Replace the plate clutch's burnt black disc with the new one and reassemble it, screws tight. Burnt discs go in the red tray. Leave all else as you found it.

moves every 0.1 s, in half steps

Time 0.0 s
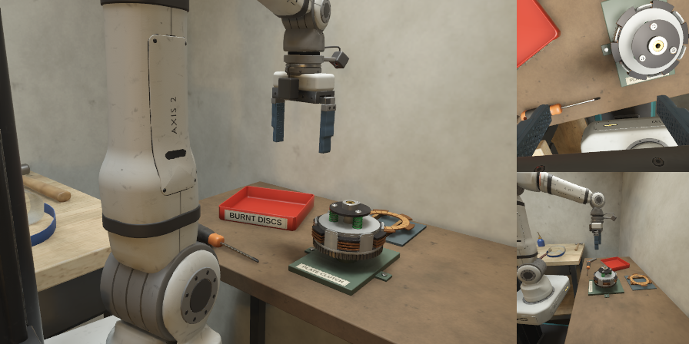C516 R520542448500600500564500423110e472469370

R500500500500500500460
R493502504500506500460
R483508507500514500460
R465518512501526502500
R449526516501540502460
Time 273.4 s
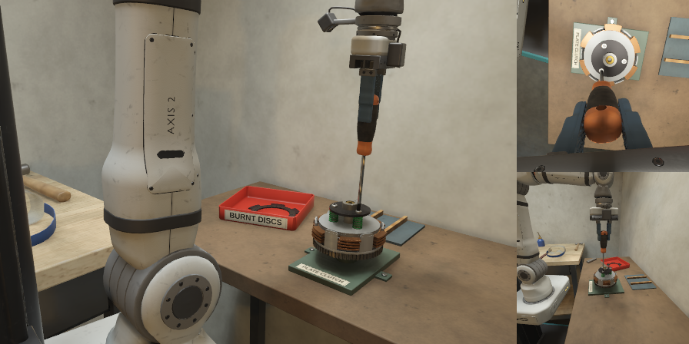C516 R546528432499600501550500587031e476469373

R501506497500594500500
R501506497500624500500
R501506497501632502500
R498506496500632500500
R497506499500632500500
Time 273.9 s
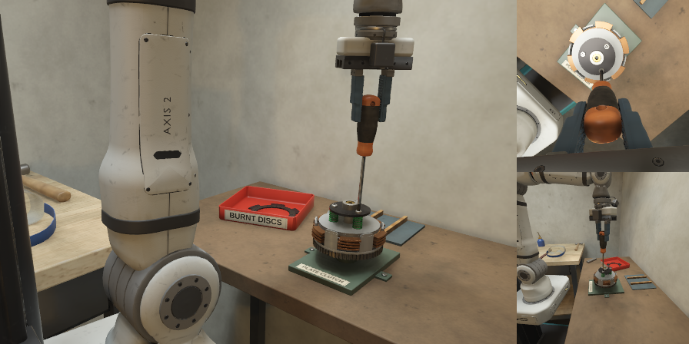C516 R546528431500600502599500512031e474469372

R496506500500630500500
R496506500501632502500
R497506499501632502500
R496504502501632502500
R497506504501630502500
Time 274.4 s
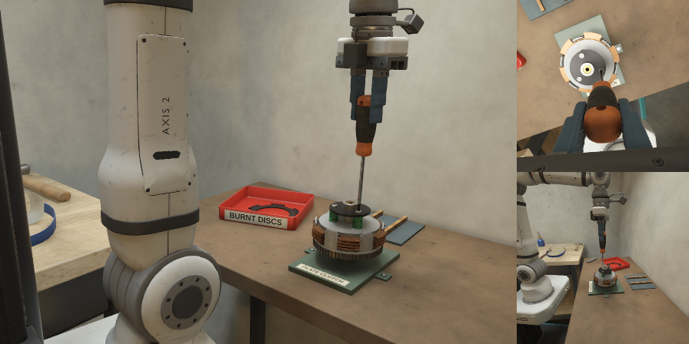C516 R545528431502600500555500416031e474469371

R497506504500632500500
R497506504501632502500
R498504505500632500500
R498506505500632500500
R500506504500632500500
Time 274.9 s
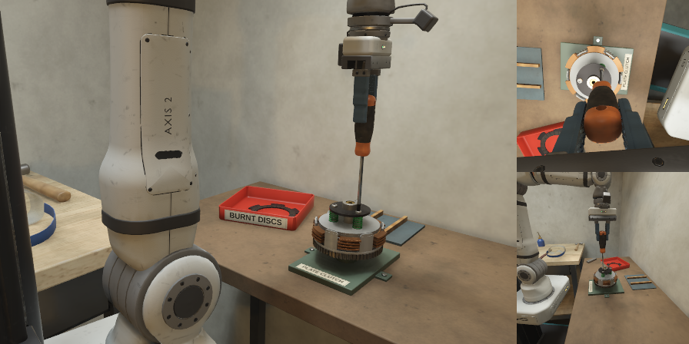C516 R545528432501600498440499420031e474469372

R502506504502630499500
R502506504502630499500
R503506505500632500500
R505506504500632500500
R505506504500632500500
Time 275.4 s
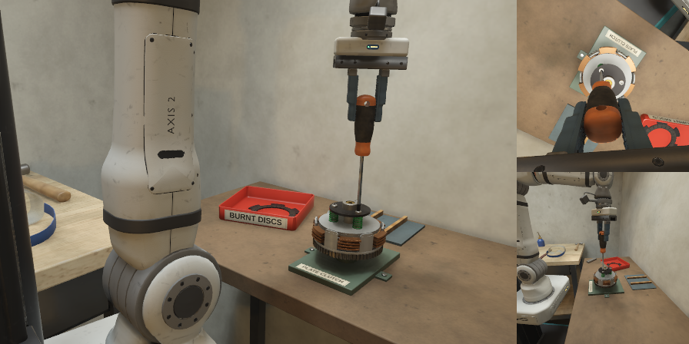C516 R545528433499600498402500518031e476469373

R504506503500624500500
R503506501500582500500
R503506501500536500500
hold
hold
R500496500
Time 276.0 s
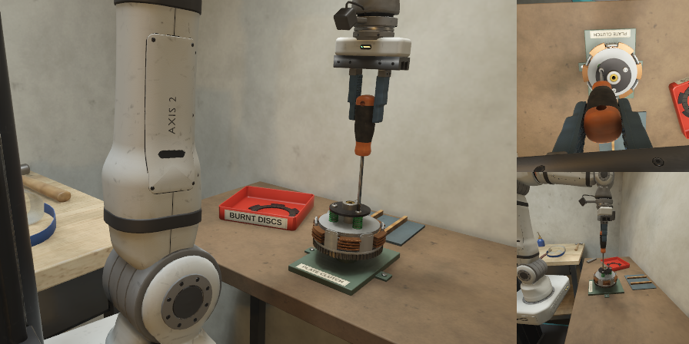C516 R545528433499600499421500561031e476469373

R500490500500494500500
R498488501502456499500
R497494499502412499500
R496498497500386500500
R496498497500380500500
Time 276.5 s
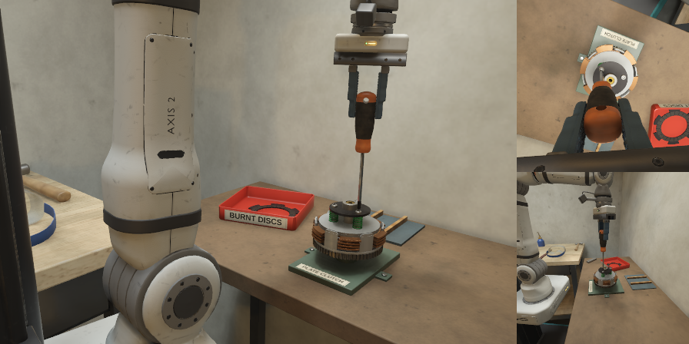C516 R545526433500600499404500526031e475469373

R496498497500380500500
R498500496502380499500
R498500496500380500500
R500500496500378500500
R500498496500378500500
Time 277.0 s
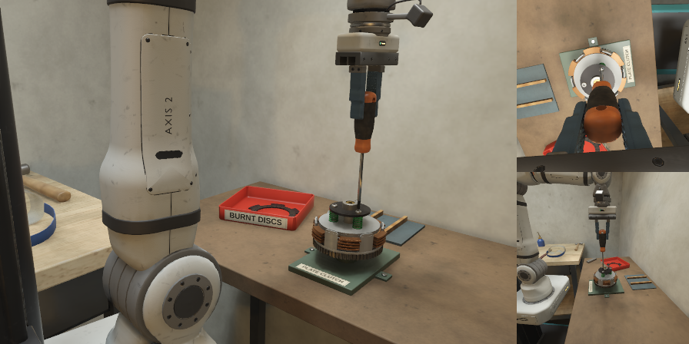C516 R545526432501600499436500423031e474469372

R503500496500380500500
R503500496500380500500
R504500498500380500500
R503498496500380500500
R504498498500380500500
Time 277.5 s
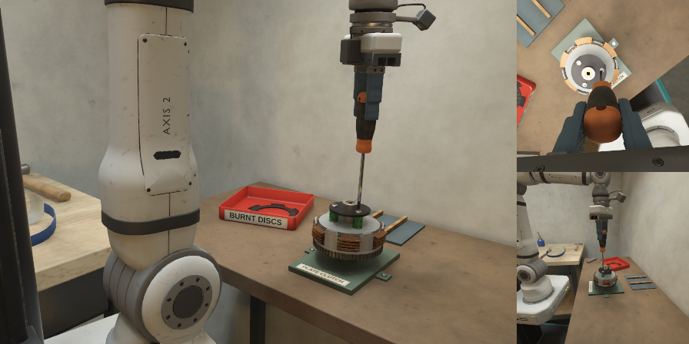C516 R545526431501600500523500403031e474469371

R504500500500378500500
R504502500500386500500
R502508499500426500500
R500514500500476500500
R498512501500540500500
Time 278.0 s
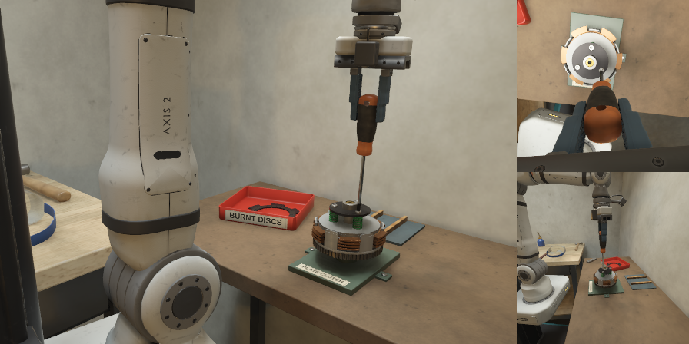C516 R546528431501600501588500452031e474469371

R496506500500588500500
R496506500500616500500
R496504502500624500500
R496504502501624502500
R497504504501624502500
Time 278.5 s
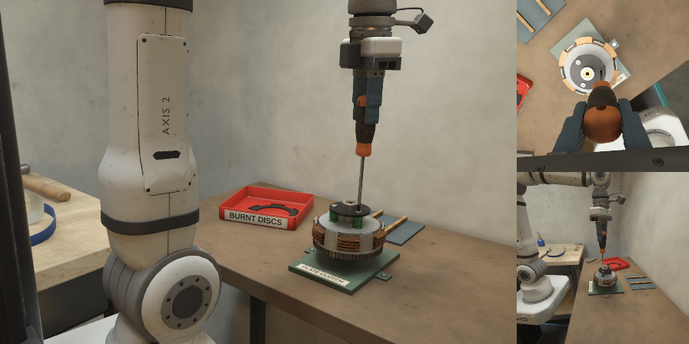C516 R545528431502600500517499401031e474469371

R497504504500624500500
R498504505500616500500
R499504503500576500500
R501504502502534499500
R500504500
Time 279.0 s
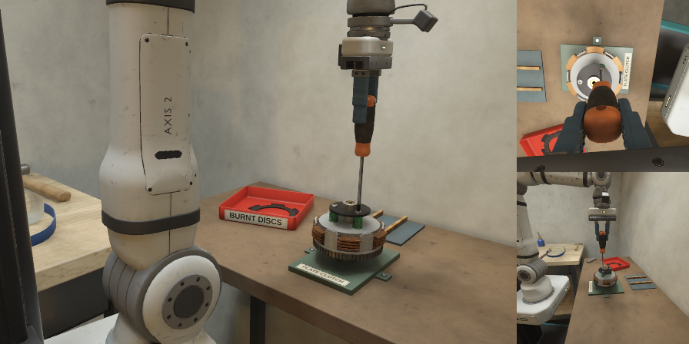C516 R545528432502600499445500416031e474469372

hold
hold
R501504502500536500500
R500504504500572500500
R500504504500592500500
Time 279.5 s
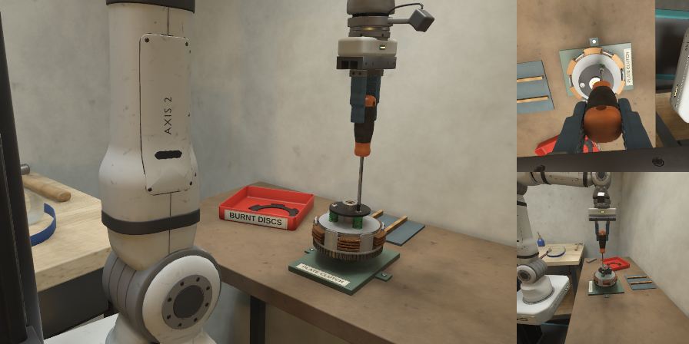C516 R545528432501600498428500431031e474469372

R502504504500594500500
R502504504500594500500
R502504504500590500500
R501504502500560500500
R500504500502528499500
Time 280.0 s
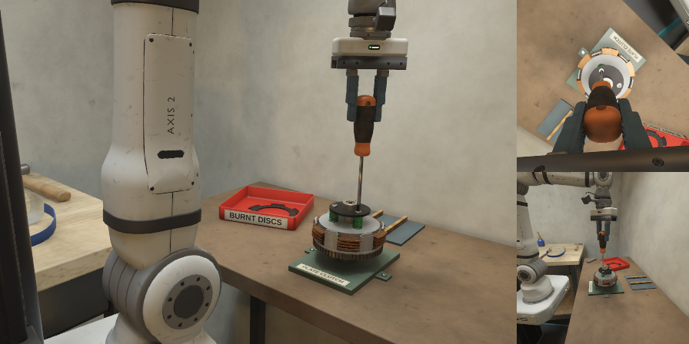C516 R545528433500600498400500494031e475469373

hold
hold
hold
R503504501500544500500
R504504503500578500500
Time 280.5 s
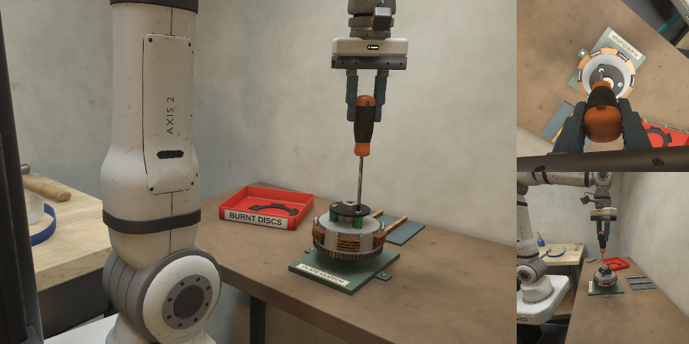C516 R545528433500600498400500504031e475469373

R504504503500566500500
R501504502500532500500
hold
hold
R500486500
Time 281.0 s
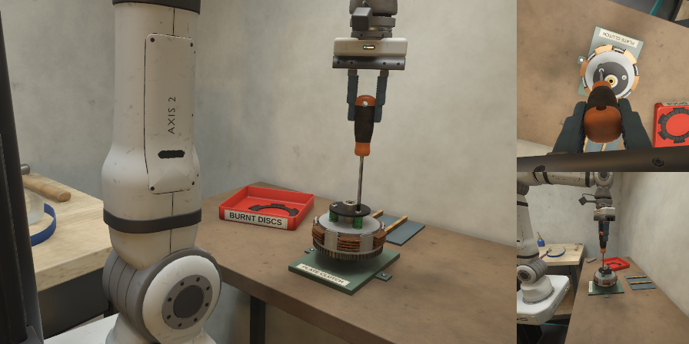C516 R545528433500600498405500531031e476469373

R500472500500496500500
R500468500502456499500
R496476500502410499500
R497498504500382500500
R500502509500376500500
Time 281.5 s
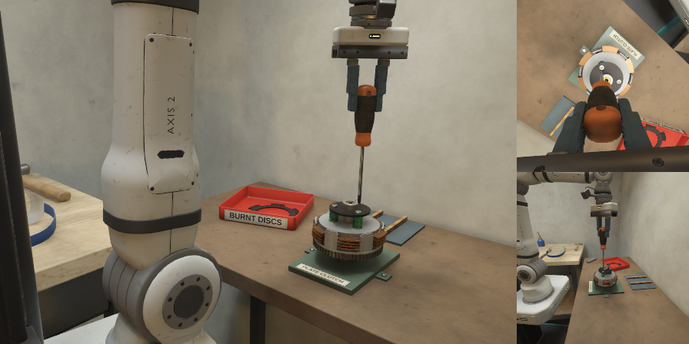C516 R545524433500600498400500493031e475469373

R500500509500374500500
R502500512500374500500
R506500515500374500500
R506500515500374500500
R505500518500374500500
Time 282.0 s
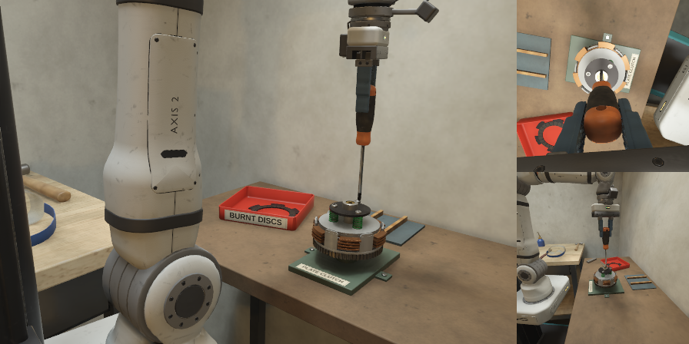C516 R546524436502600499459500409031e477469374

R506500520500374500500
R506498520500374500500
R507498517500374500500
R507500517500374500500
R508500516500374500500
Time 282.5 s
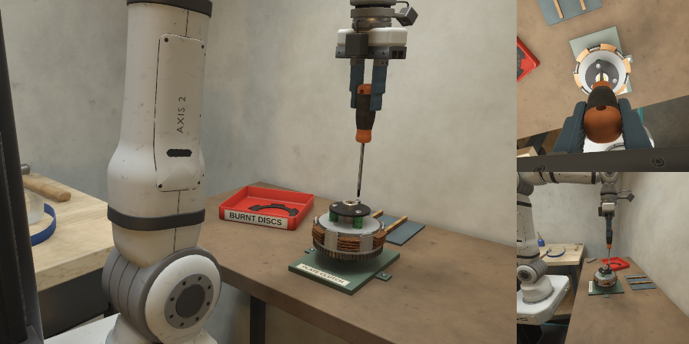C516 R547524441501600501570500428031e480469377

R507500512500374500500
R505500509502376499500
R504500507502376499500
R503502505500374500500
R502502504500374500500
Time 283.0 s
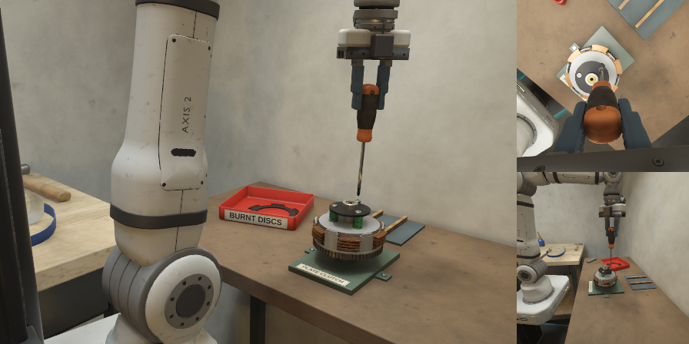C516 R549524443500600501596500527031e482470379

R500504504500374500500
R499502503500374500500
R499502503500374500500
R499502503500374500500
R497502504502374499500
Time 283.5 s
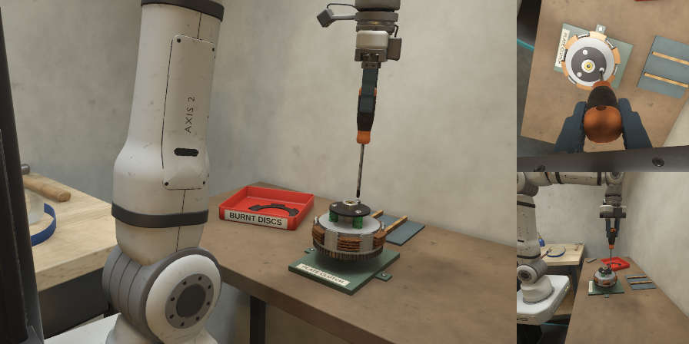C516 R549525444498600500521501598031e483470380

R496502505502374499500
R496500502502382499500
R498500501500422500500
hold
R500500500500494500500
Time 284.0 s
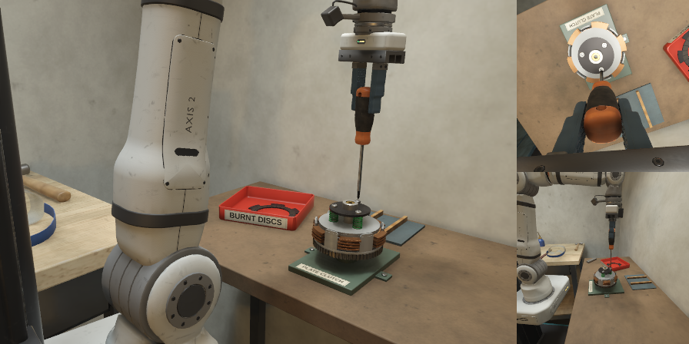C516 R548526445499600499447500585031e483470380

hold
hold
R498508501
R500514500500508500500
R502512499500546500500
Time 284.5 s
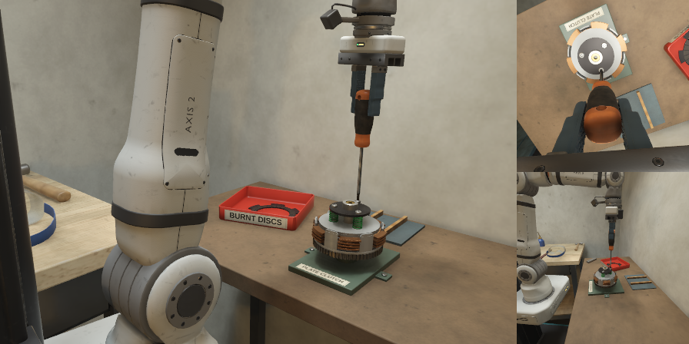C516 R548527445499600499450500586031e483470380

R504508498500590500500
R504508498500616500500
R504508498498622501500
R504508498498624501500
R503508496498624501500
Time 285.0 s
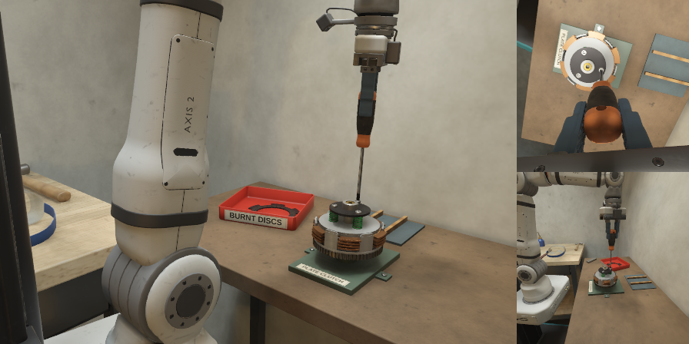C516 R549527444499600500544500590031e483470380

R501508497500624500500
R500508496500624500500
R501508497501624502500
R498508496501622502500
R498508496501622502500
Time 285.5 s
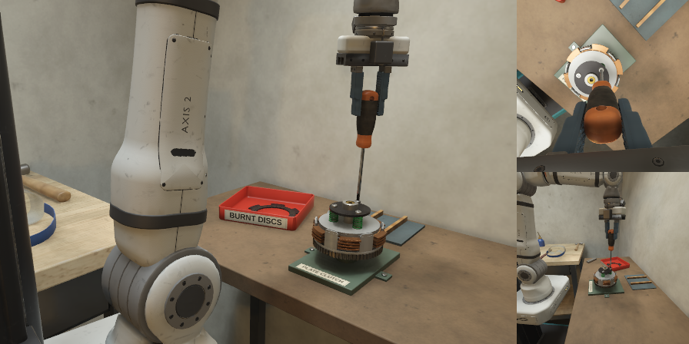C516 R548527443500600501600500508031e481470379

R497508499498624501500
R497508499499624503500
R496508500501624502500
R496508500500624500500
R496508502500624500500
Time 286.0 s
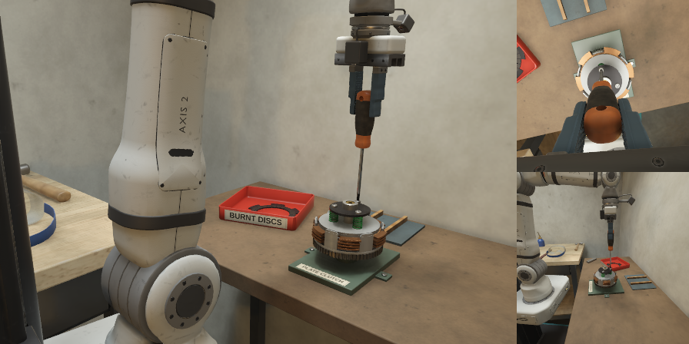C516 R547527443502600501556499417031e480470378

R497508504499622503500
R497508504501622502500
R497508504500624500500
R498508505500624500500
R500508504501624502500
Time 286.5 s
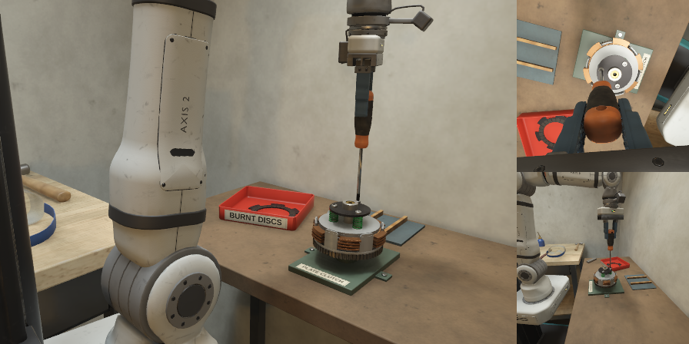C516 R547527443502600499466500406031e481470378

R500508504501624502500
R500508504500624500500
R501506506500622500500
R503506505500622500500
R505506504501624502500
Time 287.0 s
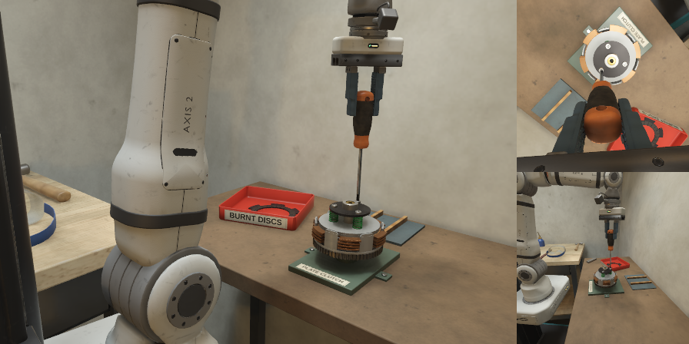C516 R547527445500600498402500482031e482470380

R504506503500624500500
R504504503500616500500
R503498501500576500500
R503490501500526500500
R500488500500458500500
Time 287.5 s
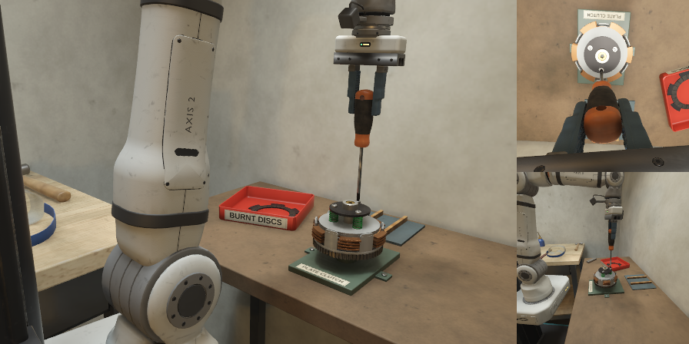C516 R548527445499600499416500554031e482470380

R497492499500406500500
R496498497500378500500
R495500496500372500500
R497500495500370500500
R497500495501370502500
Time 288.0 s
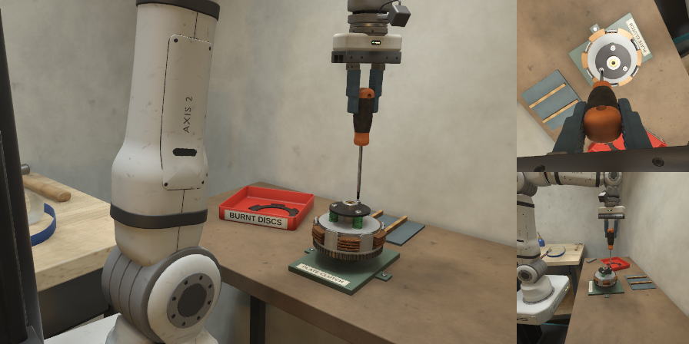C516 R547526444501600498412500452031e481470379

R500498496501372502500
R500498496500372500500
R503498496502370499500
R503500496502370499500
R504500495500370500500
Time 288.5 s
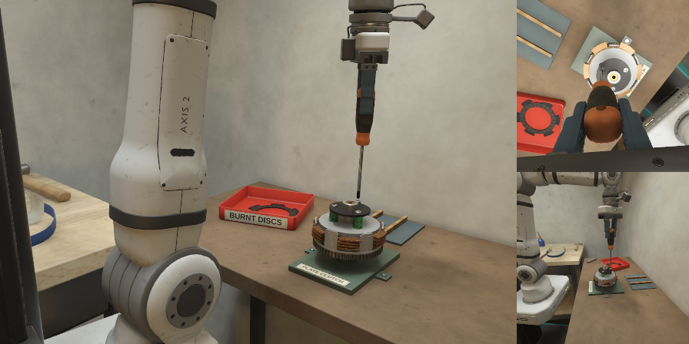C516 R547526443501600500493500400031e480470378

R504500498500370500500
R504500500500370500500
R504500500500372500500
R504500500500372500500
R503498501500370500500
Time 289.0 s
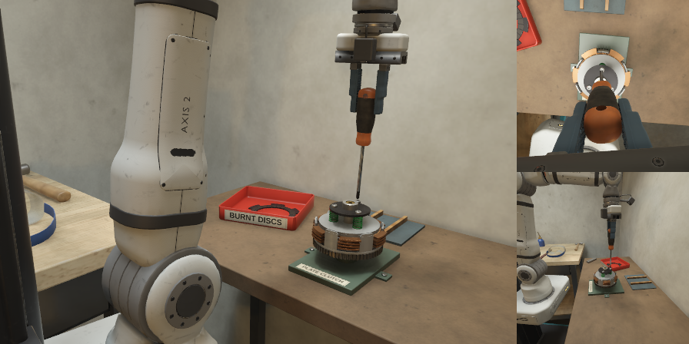C516 R548526443500600501591500459031e481470378

R504500503500370500500
R504498503502370499500
R502500504502370499500
R502498504502370499500
R500500504500372500500
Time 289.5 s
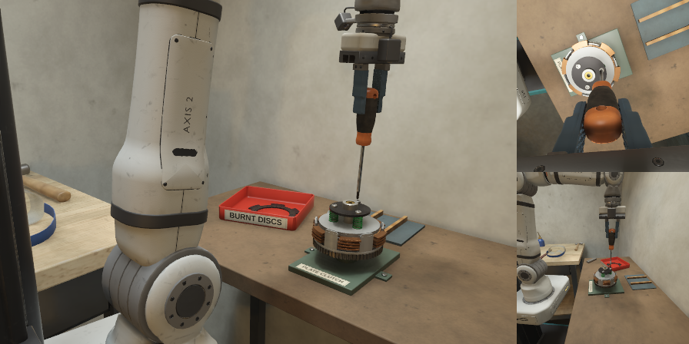C516 R549526444499600501577500564031e482470379

R500500504500380500500
R499508503500420500500
R499514498502474499500
R501512497500542500500
R501506497500594500500
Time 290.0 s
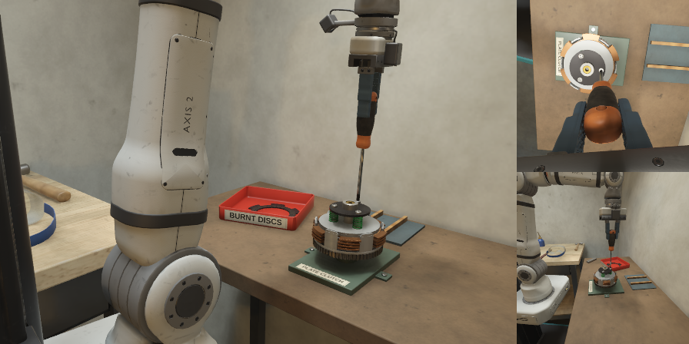C516 R549527444499600501557500582031e482470380

R501506497498624501500
R498506496500632500500
R498506496500632500500
R498506496500632500500
R496506497501632502500
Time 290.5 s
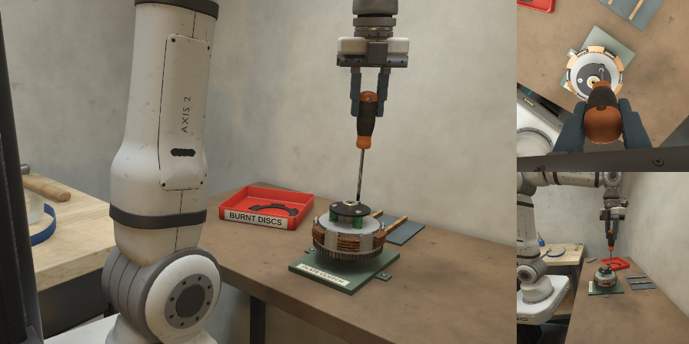C516 R548527443501600501599500486031e481470379

R496506497500632500500
R496506500500630500500
R496506502499630503500
R496506502501632502500
R496506502501632502500
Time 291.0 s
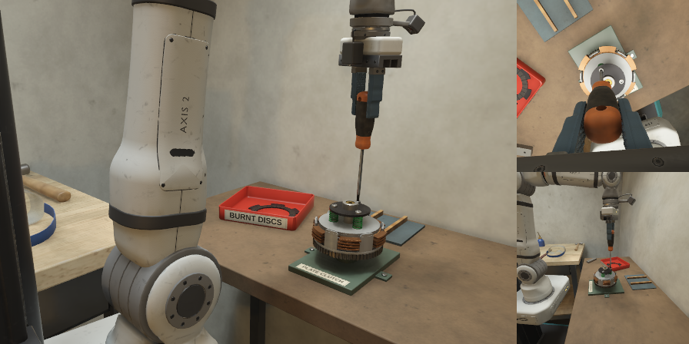C516 R547527443501600500542500409031e480470378

R496506505500632500500
R498506505500632500500
R498506505500632500500
R500506504500632500500
R501506506500632500500
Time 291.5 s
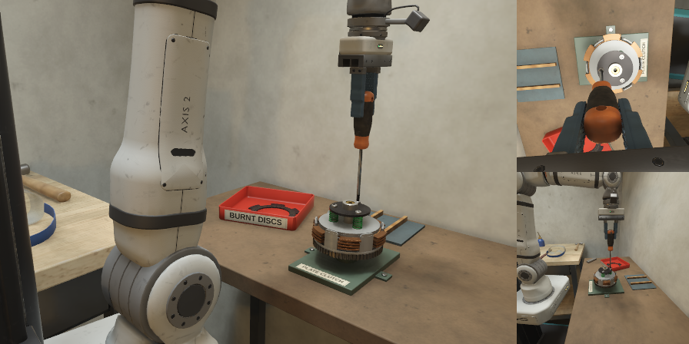C516 R547527444501600499429500430031e481470379

R501506506500630500500
R503506505500630500500
R502506504500632500500
R504506503500632500500
R504506503500624500500
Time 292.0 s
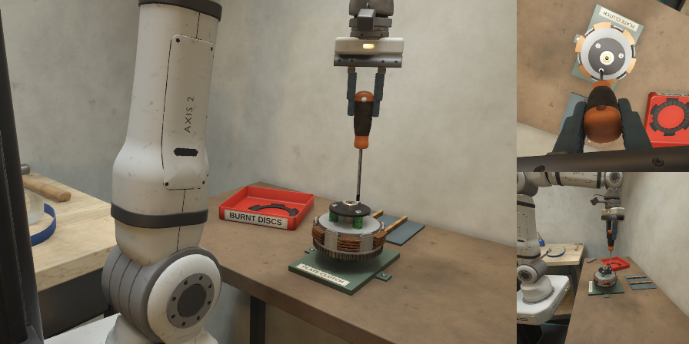C516 R547527445500600498405500532031e482470380

R503506501500582500500
R503506501500536500500
hold
hold
R501498502500502500500
R501490502500494500500
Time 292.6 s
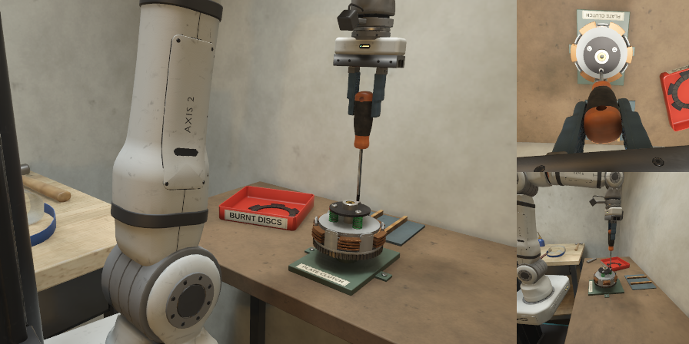C516 R548527445499600499416500555031e482470380

R498488501500452500500
R496492497502406499500
R495498496500378500500
R496500497500372500500
R498500496500370500500
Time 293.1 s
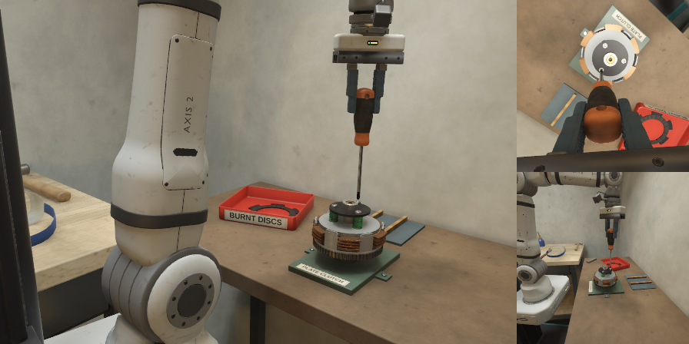C516 R547526445500600498401500484031e482470380

R498498496500370500500
R499498494500370500500
R500498496500370500500
R503500496500372500500
R503500496500372500500
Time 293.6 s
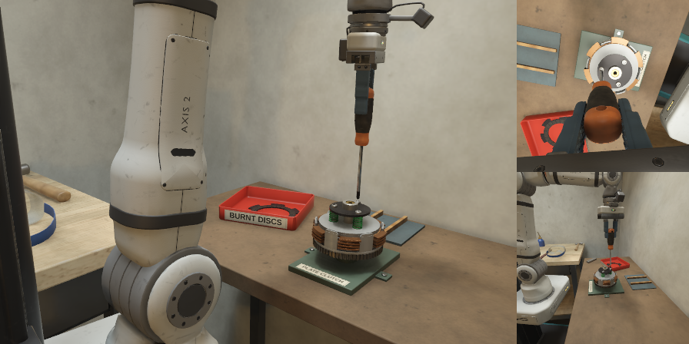C516 R547526444501600499461500408031e481470378

R503500496500370500500
R503500496500370500500
R504500498500370500500
R504500500500370500500
R505498502500370500500
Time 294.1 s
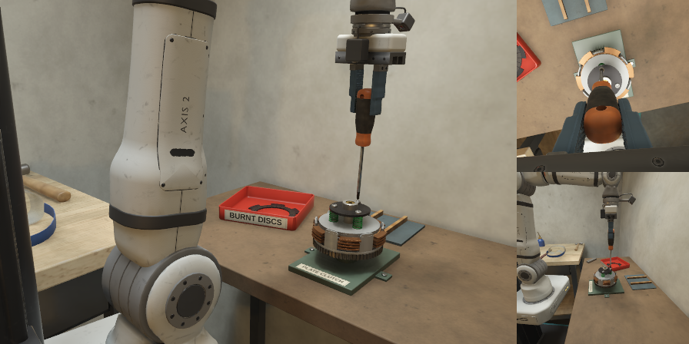C516 R548526443501600501573500432031e481470378

R505498502500372500500
R504500503500372500500
R504500503500370500500
R502498504500370500500
R502498504500370500500
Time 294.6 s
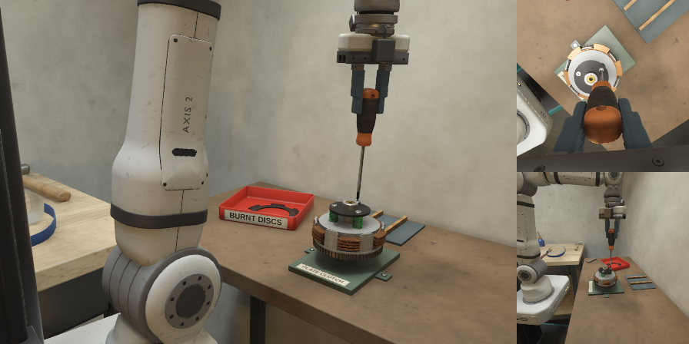C516 R549526444499600501594500535031e482470379

R500500504502372499500
R499502503502380499500
R498508501500420500500
R500514500500472500500
R502512499500542500500
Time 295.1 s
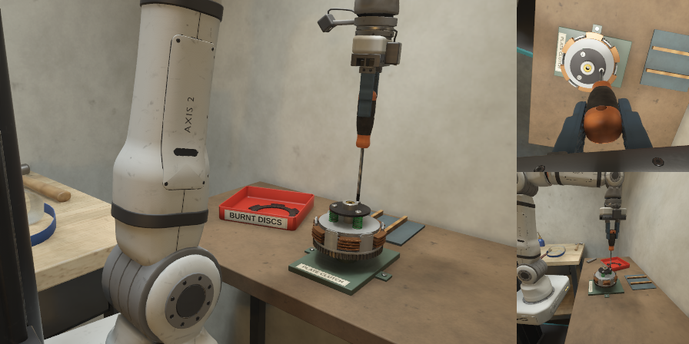C516 R549527444499600500541500591031e483470380

R501508497500596500500
R501506497500624500500
R498506496500630500500
R498506496500632500500
R498506496501632502500
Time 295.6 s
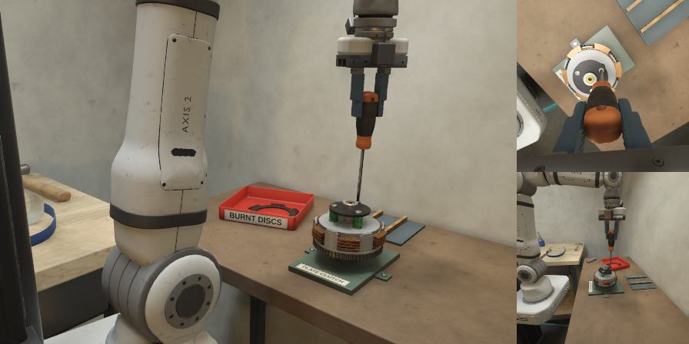C516 R549527443500600501595500530031e481470379

R497506499501632502500
R497506499501632502500
R496506500500632500500
R496506500500630500500
R496506502500630500500
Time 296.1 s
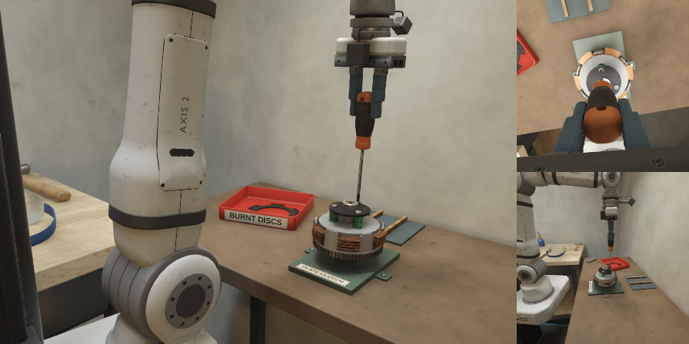C516 R548527443501600501569499428031e480470378

R497506504501632502500
R497506504501632502500
R497506504500632500500
R498506505500632500500
R498506505500632500500
